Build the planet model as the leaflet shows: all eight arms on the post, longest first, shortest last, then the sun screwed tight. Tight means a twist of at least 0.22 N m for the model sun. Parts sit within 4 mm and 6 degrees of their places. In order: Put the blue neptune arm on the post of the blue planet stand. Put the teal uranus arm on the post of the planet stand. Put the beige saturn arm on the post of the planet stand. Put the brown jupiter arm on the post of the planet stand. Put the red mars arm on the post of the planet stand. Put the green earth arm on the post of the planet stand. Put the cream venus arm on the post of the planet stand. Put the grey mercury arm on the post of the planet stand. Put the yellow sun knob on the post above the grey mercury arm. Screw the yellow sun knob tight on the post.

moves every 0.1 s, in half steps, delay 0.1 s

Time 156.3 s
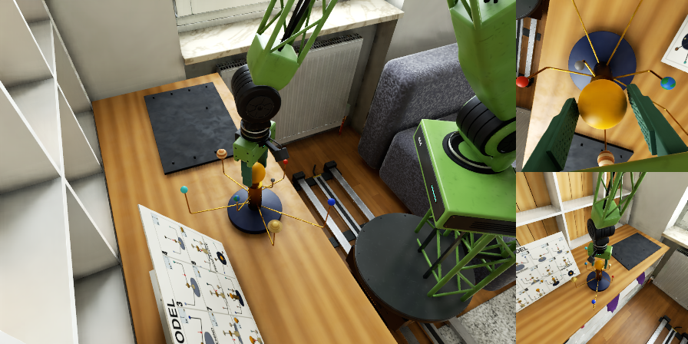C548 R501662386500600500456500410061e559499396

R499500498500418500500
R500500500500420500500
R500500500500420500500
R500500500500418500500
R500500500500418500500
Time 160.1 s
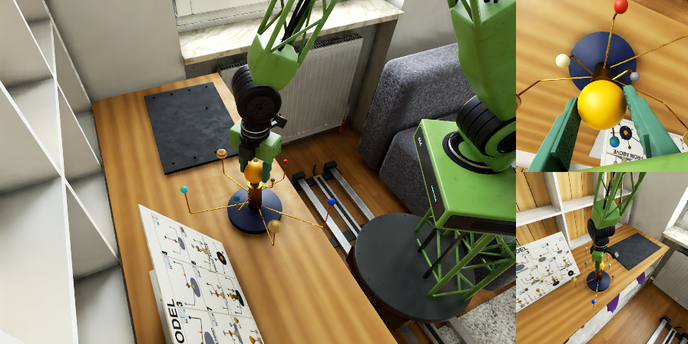C548 R501662386500600500581500441052e559499396

R500500500500578500500
R500500500500578500500
R500500500500578500500
R498500501500580500500
R498500501500582500500
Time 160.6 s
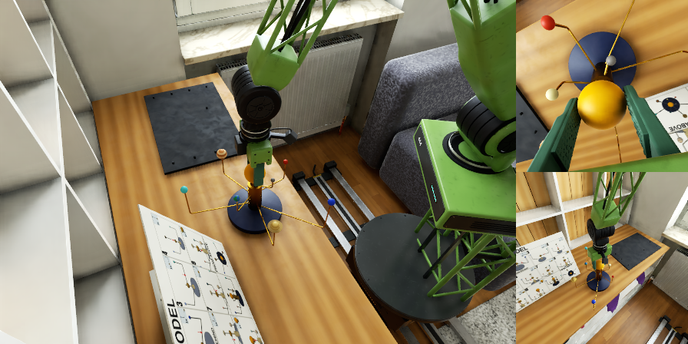C548 R501662386500600501519501402052e559499396

R498500501500582500500
R498500501500582500500
R498500501498582501500
R498500501500582500500
R499500503500582500500
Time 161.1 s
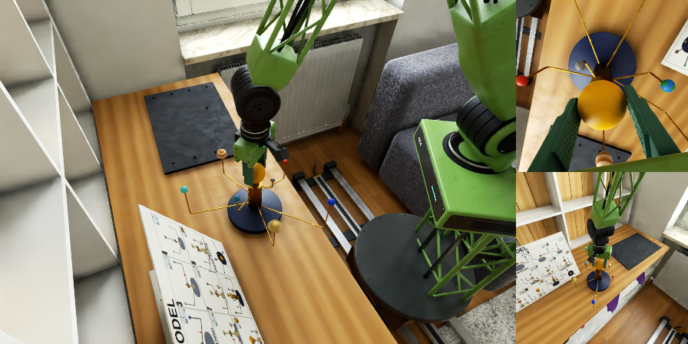C548 R501662385500600500445501417052e559499396

R499500503500582500500
R499500503501584502500
R499500503501584502500
R499500503500584500500
R499500503500584500500
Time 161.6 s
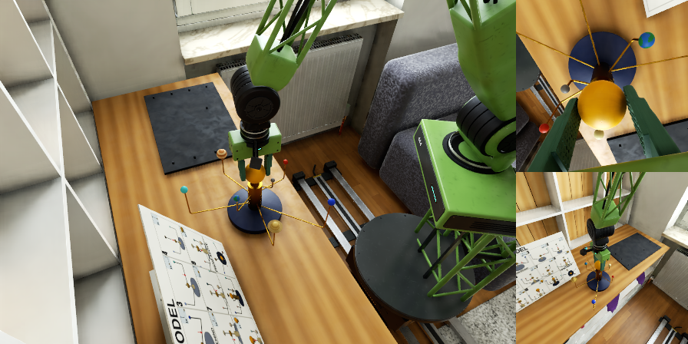C548 R501662385500600500402501479052e559499396

R501500502500584500500
R501500502501568502500
R501500502501536502500
hold
hold
